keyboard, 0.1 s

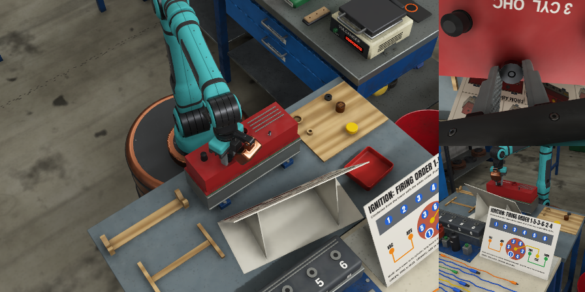R -68 1359 931, 0 100 0, 61 0 79, 27. Camera 1553, -6 81 58, 100 7 0

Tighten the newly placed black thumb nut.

> e12 x27
